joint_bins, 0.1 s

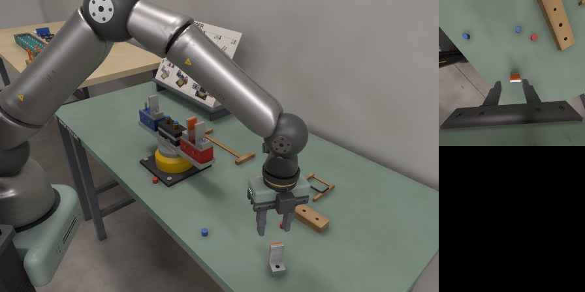R joints 80 41 -23 89 19 54 -124, -21 -571 917, 0 0 -100, 25 -97 0, 46. Torso joints 511. Base. Camera -528 -466 1433, 85 2 -53, 2 -100 0

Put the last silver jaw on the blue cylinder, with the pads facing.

130 131 129 126 129 127 127 106 128 128 128 128
